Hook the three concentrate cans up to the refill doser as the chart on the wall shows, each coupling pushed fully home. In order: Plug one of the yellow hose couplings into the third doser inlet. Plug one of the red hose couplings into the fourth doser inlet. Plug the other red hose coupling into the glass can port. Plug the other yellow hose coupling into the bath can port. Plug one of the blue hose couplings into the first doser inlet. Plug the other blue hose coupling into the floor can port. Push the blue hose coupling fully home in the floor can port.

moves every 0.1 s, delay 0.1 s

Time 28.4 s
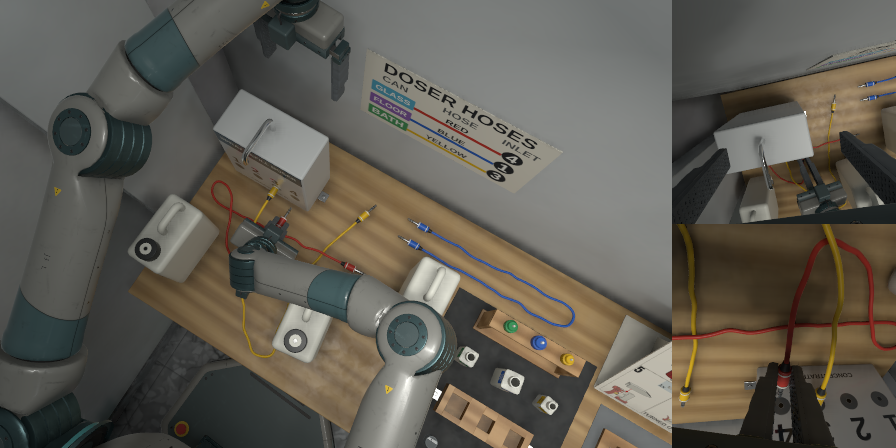C577 R470779316510585552416479550014e531684248 L489685358500600500582500443128e424650312

hold
hold
hold
R502499504
R503498509e497497501
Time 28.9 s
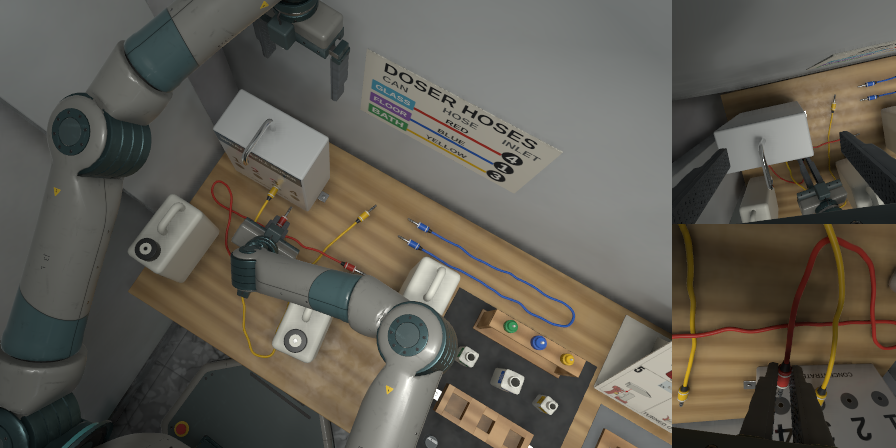C577 R470780317510585552416479550014e532684248 L488685358500600500582500443128e424650312

R505498514500499500500e497497501
R506498515e498501501
R508498515e500501500
R509498514e501504500
R510499513e499503501
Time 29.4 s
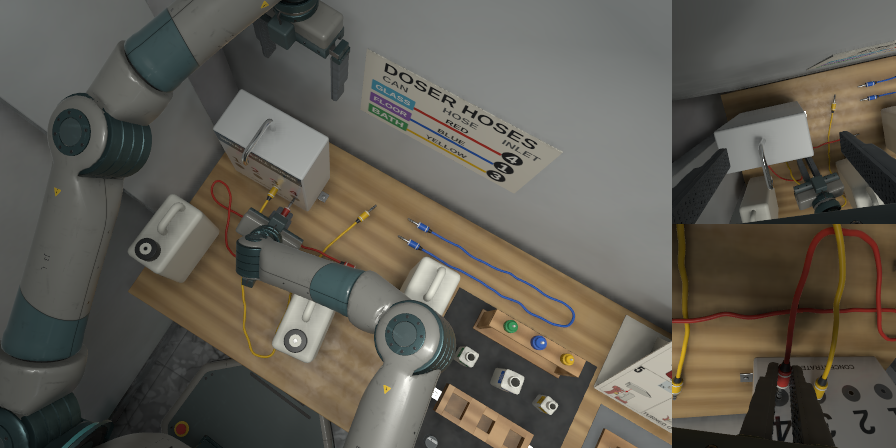C577 R472779322510585552416479550014e531684248 L488685358500600500582500443128e424650312

R509499514e500503500
R510499514e499505501
R511498517
R511498517
R512499519
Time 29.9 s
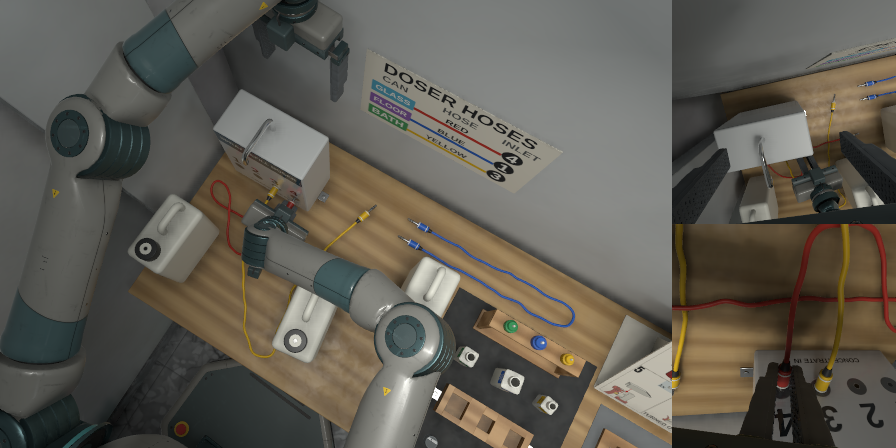C577 R475779326509586550416479550014e531684248 L488684357500600500582500443128e424650312

R512499518
R507499509
R503499503
R500499498
R499499497
